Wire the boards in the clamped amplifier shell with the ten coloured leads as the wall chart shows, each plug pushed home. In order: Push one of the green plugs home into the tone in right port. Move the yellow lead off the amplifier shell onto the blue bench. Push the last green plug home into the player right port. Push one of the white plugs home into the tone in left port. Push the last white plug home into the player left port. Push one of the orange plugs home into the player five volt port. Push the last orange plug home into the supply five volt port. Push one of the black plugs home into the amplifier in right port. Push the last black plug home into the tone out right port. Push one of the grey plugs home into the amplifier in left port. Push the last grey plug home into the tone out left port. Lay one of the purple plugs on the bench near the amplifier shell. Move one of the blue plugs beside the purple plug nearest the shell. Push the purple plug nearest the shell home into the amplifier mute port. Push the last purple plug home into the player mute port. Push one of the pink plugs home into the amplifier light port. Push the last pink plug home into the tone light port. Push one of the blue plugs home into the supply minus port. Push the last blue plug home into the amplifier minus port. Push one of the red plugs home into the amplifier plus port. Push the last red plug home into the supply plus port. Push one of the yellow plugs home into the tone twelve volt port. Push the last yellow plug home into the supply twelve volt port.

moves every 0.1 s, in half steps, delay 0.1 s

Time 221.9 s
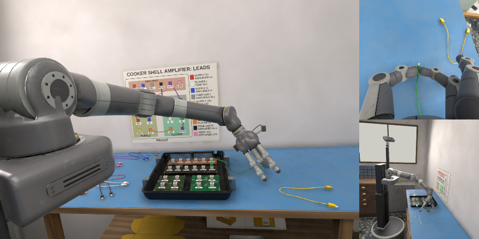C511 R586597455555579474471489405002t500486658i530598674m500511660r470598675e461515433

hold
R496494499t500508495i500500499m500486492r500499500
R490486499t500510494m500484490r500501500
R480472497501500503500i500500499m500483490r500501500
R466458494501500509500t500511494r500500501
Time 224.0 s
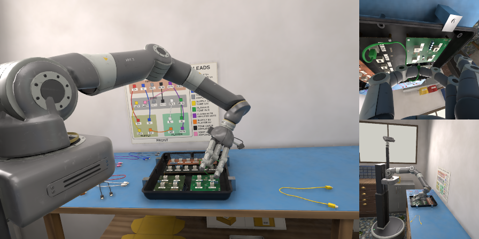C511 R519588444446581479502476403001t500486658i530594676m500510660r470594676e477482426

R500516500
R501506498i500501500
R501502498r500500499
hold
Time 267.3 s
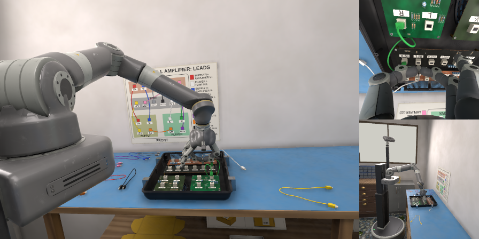C511 R517590466498596529401495511004t500485659i530594677m500512661r470593677e434474437

R501510503
R500508500
R501506498
R501506498
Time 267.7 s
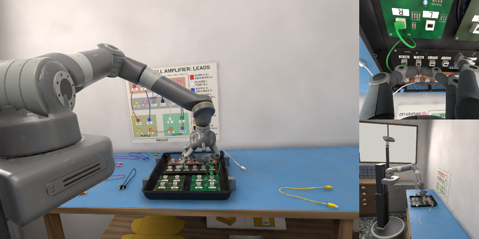C511 R517592467498596529401495511004t500485659i530595677m500512661r470594676e434475437

R500506500
hold
Rt500507496m500489494r500501500
Rt500508495m500487492
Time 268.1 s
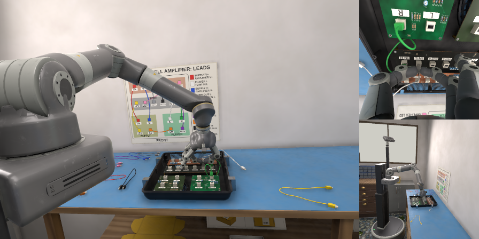C511 R517593467498596529401495511004t500485659i530595677m500512661r470594676e435475437

R500504500t500509495m500485492
Rt500510494m500484491
Rt500511493m500482489
Rt500512493
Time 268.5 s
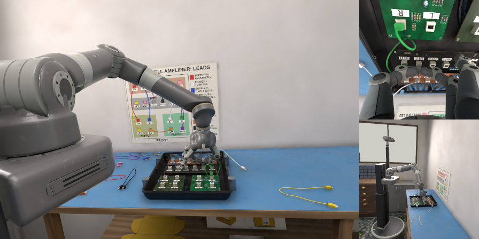C511 R517593467498596530401495511004t500485659i530595677m500512661r470595676e435475437

R499502502497500501500
R499502502487502500500
R499502502475502500500
R499504502468500499500
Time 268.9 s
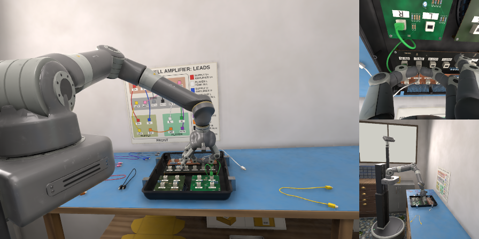C511 R517593467498597523401496512004t500485659i530595677m500512661r470595676e434476438

R499504502468500499500
R497506501474500501500
R498506499481500500500
R501506498489500500500
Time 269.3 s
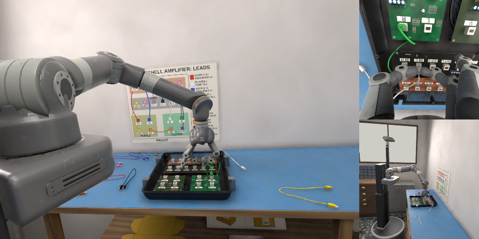C511 R517593467499600503401498513004t500485659i530595677m500512661r470595676e433481439

hold
hold
R499510497t500514491i500500499m500478486
R499514496t500517489m500473482
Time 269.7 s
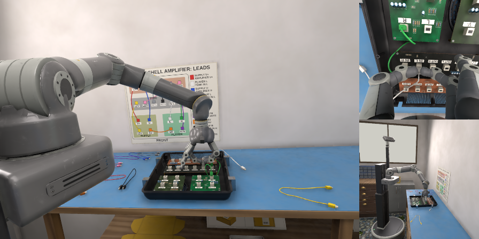C511 R517593467499600501401499513004t500485659i530595677m500512661r470595676e433482439

R499516496t500517488m500473481
R499518497
R499520497t500518488
R499520497
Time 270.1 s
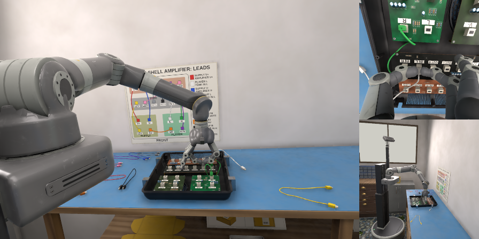C511 R517594466499600501401499513004t500485658i530595676m500513660r470595676e433483439

Ri500500501m500472481
R498514499
hold
hold
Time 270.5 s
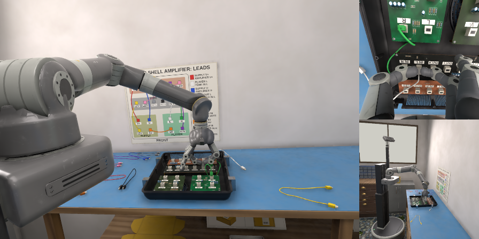C511 R517595466499600501401499513004t500485659i530595676m500513661r470595676e433483439

R498506499499500502500
R498498499t500517488m500473481
R500496500500500500500t500512491i500508496m500479486r500508496
Rt500503496i500520488m500493494r500519489
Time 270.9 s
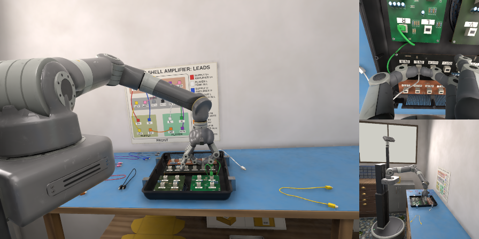C511 R517595466499600501401499513004t500485659i530595677m500512661r470595676e432483439

Rt500496499i500521488m500503499r500522486
Rt500496499i500516489m500505499r500519487
Rt500495500i500514489m500506500r500513490
Rm500504500r500508494
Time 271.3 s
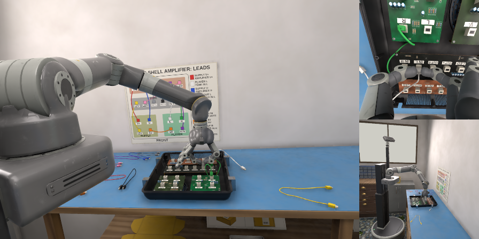C511 R517594466500600501401499513009t500483657i530616664m500515660r470618662e432483439

Rt500497500m500501500r500505496
R500500500r500503498
R501494503499500502500
R501490504499500504500
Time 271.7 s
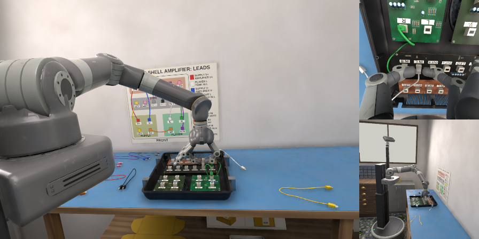C511 R517594466499600501401499513014t500480657i530624657m500517660r470625657e432482439

R502490507501500504500t500499501
R502494507501498504500
Re502506501
Rt500500501
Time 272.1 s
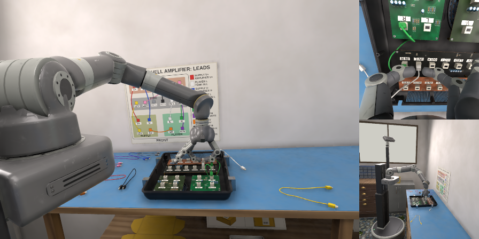C511 R517592468496600501401496512015t500479658i530624657m500517660r470625657e435481439

hold
R500500500t500504500m500496500
Rt500506499m500495500
hold
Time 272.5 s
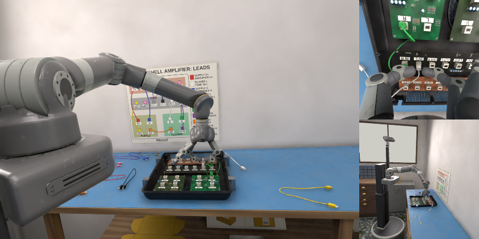C511 R517592468496600501401496512012t500481658i530624657m500516660r470625657e434482439

Rt500504500m500495500
Rt500504500m500495500
Rm500495500
Rt500504500m500495500
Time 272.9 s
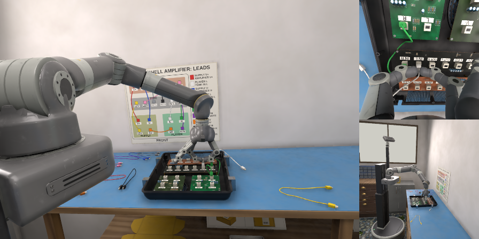C511 R517592468496600501401496512002t500485658i530624657m500511660r470625657e434482439

Rt500505499m500495500
Rm500495500
R500504500t500505500m500495500
R500508500t500503498m500495497
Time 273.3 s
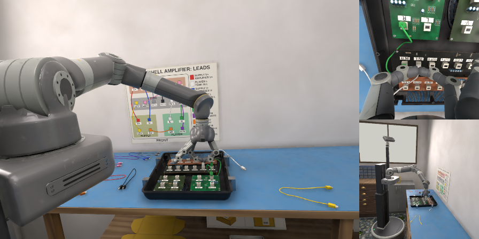C511 R517592468496600501401496512000t500488659i530624657m500507661r470625657e434482439

R500510500t500510493i500494505m500485490r500497503
R500512500t500516489i500493506m500476482r500493506
R500514500t500518488i500492506m500473480r500491508
R498516499i500492506r500492507
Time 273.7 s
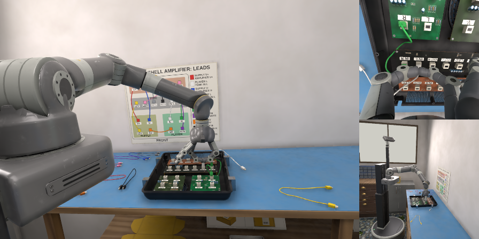C511 R517593468497600501401497512000t500489658i530619661m500506660r470621661e434483439

R498516499i500492506m500474481r500492506
R499516497t500517489i500492505r500492506
R499516497i500492505r500494504
Ri500492505r500495503
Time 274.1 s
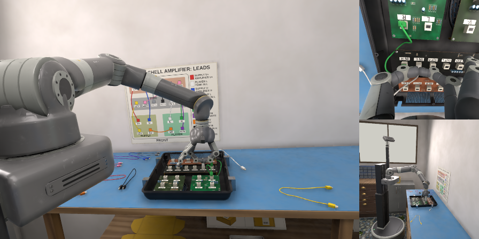C511 R517593468497600501401497512000t500489658i530611667m500507659r470612667e434483439

R498516499i500492505r500498502
Ri500492505r500496502
Ri500492504r500495503
hold
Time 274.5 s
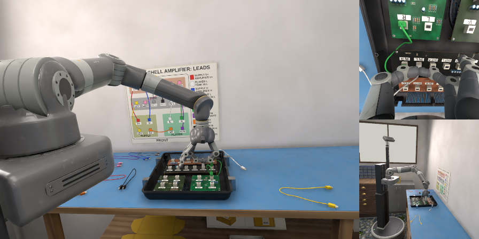C511 R517593468497600501401497512000t500489658i530600674m500507659r470606671e434483439

R498514499i500497501m500474482r500496502
R498506499t500511493i500507497m500482488r500504498
R498498499500500500500t500501497i500519489m500497496r500513491
Rt500493500i500524485m500509500r500519487
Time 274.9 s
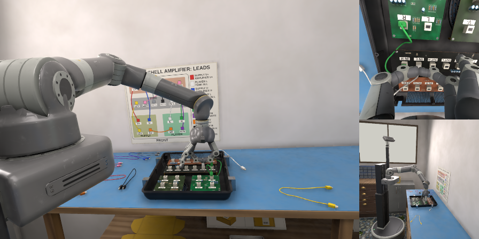C511 R517593468497600501401497512000t500489658i530600674m500507660r470605672e434483439

R500502500t500497500i500519486m500506501r500515489
R500496500t500488501i500512490m500515502r500511491
R501488498t500484501m500513501r500506495
R500476494t500483501m500510500
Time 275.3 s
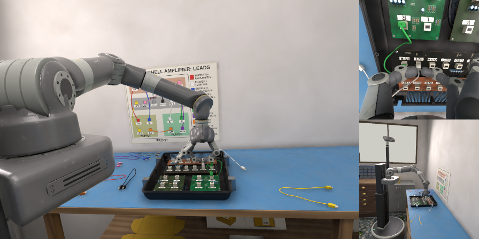C511 R517592468497600501401497512011t500482657i530622659m500517660r470622659e434482439

R499462491499500496500t500491500
R500444489499496491500t500499500m500501500
R502434488498490487500t500503500
R508432490496482486500
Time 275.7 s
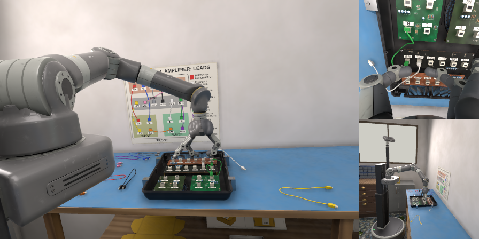C511 R517582466502600501401502510029t500471658i530624657m500524660r470624658e430477438

R515436495494470487500e466486494
R526448499494456492500
R534464501492446499500t500501500
R544478503490440503500
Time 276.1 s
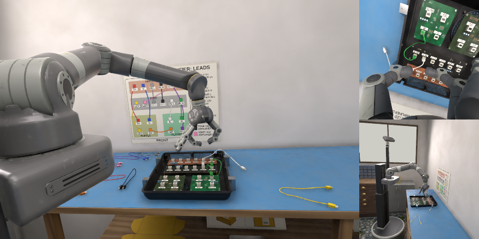C511 R520570465510600500401510488027t500474658i530624657m500524660r470624658e424472437

R545490503490438505500
R547500504490436505500
R549504505489436502500
R551508505489438500500
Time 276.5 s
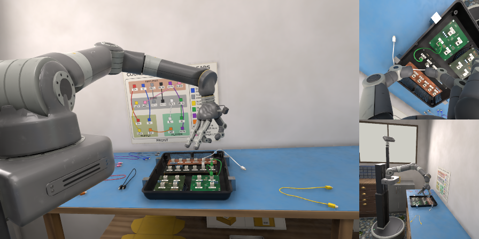C511 R532567465508600495422503437026t500474658i530624657m500524660r470624658e435473437

R551508505490438499500e537530502
R549508505491436497500e530534504
R549508505491438497500
R549508505491438495500
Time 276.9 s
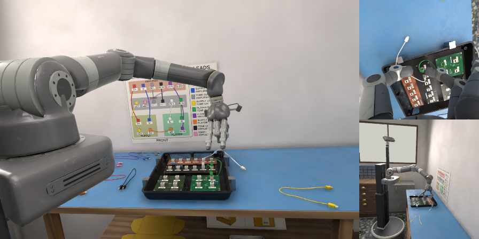C511 R542569466511599491456497410026t500474658i530624657m500524660r470624658e444479437

R550510503492438493500
R548510502493438491500
R545512503494440492500
R541522504496450492500
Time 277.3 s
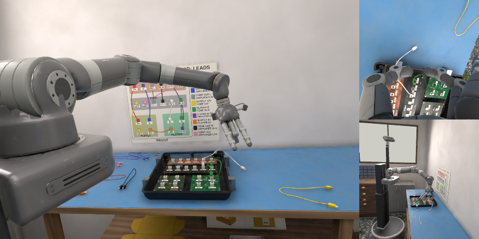C511 R554571467521598492509490401026t500474658i530624657m500524660r470624658e450484437

R535536502498462493500
R525552502500472494500
R516564502500482494500
R508566501
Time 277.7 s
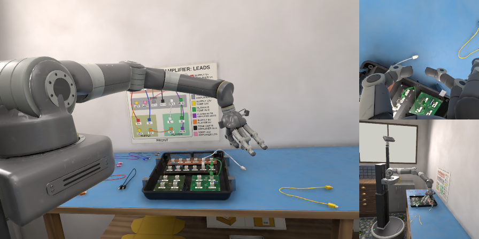C511 R562581468526596496536487408026t500474658i530624657m500524660r470624658e453490437

R504560499
R503548499
R500534500
R499518502
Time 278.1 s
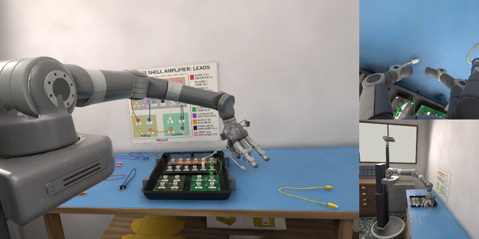C511 R563593468527596497537486408026t500474658i530624657m500524660r470624658e455498437

R500508500
hold
hold
hold
R500504500500492500500
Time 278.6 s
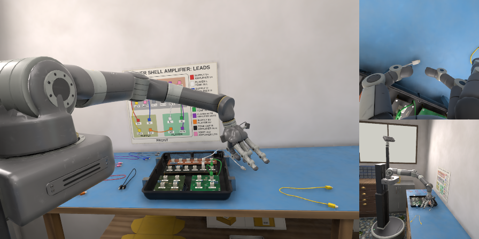C511 R563595468528596497537486408026t500474658i530624657m500524660r470624658e455500437

R502510501500484500500
R504518501500480500500e504512499
R506522502500478500500e503516499
R508524503502480501500e505518498
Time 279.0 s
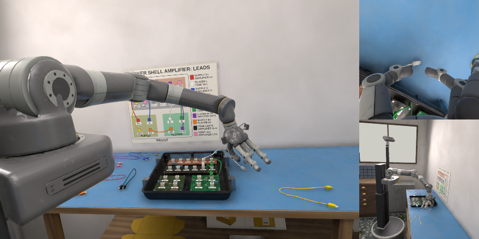C511 R563597468528596499546486412026t500474658i530624657m500524660r470624658e455501437

R506526502502484501500e510516497
R505524504500490500500e512510496
R501526504
R498526506
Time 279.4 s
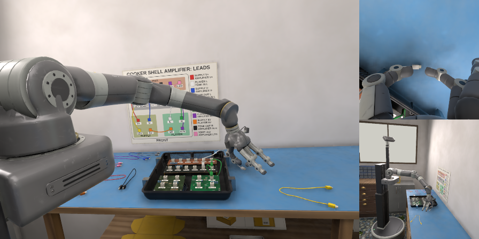C511 R565601469527596504556488418026t500475658i530624657m500524660r470624658e458503436

R496524505
R492522506
R492518506t500499501
hold
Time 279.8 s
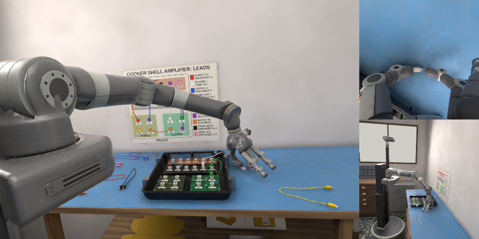C511 R566603469525597505556490418025t500475658i530624657m500524660r470624658e461504435

R490516505t500503500m500496500
Rt500505500m500495500
Rm500495500
Rt500504500m500495500
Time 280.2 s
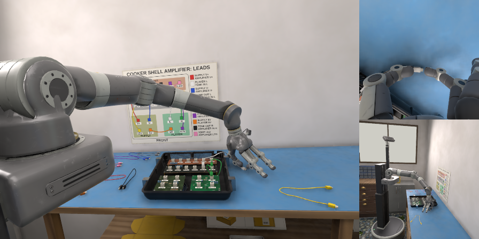C511 R566603470524597506556491418021t500477658i530624657m500521660r470624658e461504435

R494516500t500503500m500495500
R494516500t500503500m500495500
Rt500504499m500495500
Rt500504499m500495500
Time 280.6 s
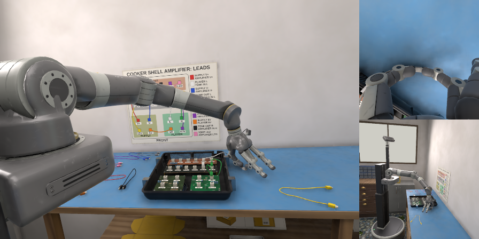C511 R566604470524597506556491417012t500480659i530624657m500515660r470624658e461504435

Rt500504499m500495500
Rt500499500m500495501
Rm500495501
Rm500495501
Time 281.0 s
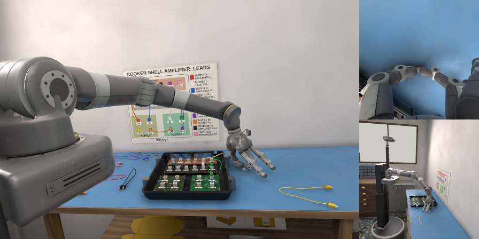C511 R566604470525597505555490417003t500483658i530624657m500510660r470624658e461505435

Rm500495501
Rt500502499m500499500
Rt500505498i500497503m500498498r500499501
Rt500506498i500493506m500496498r500494505
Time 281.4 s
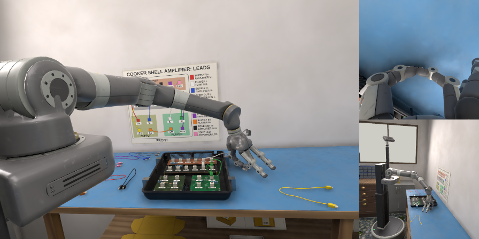C511 R567604469525597504555489417000t500482658i530624657m500504659r470624658e461505435

Ri500493506r500490508
Ri500492506m500496498
Ri500492506m500495498r500492506
R491508501i500492506r500492505
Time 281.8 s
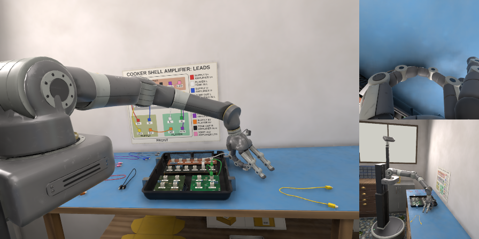C511 R566604470525597504555489417000t500485658i530616664m500504659r470615665e461505435

R491502501i500492505r500492505
R491492501t500504498i500492505r500492505
R491480501i500492505r500492505
R492474504i500492505r500493504
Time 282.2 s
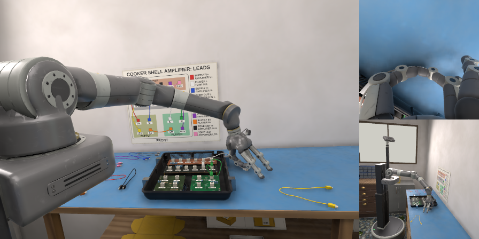C511 R566603469525597503555488418000t500486658i530606670m500505659r470605671e461505435

R497478503i500492504
R501490498i500495502
Ri500497501r500498501
Ri500496501r500498501
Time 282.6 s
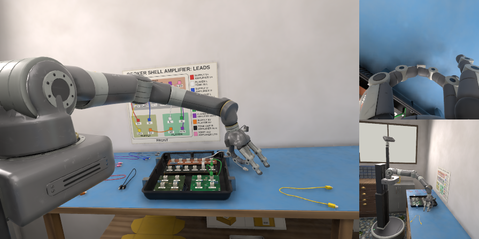C511 R565599470527596503557487419000t500486658i530598675m500505659r470600674e458502436

Rt500502499m500498499r500497501
Rt500501499i500502499m500500499r500501499
Rt500498500i500510495m500505500r500508495
Rt500492500i500520489m500513501r500517490
Rt500488501i500522486m500517501r500523484
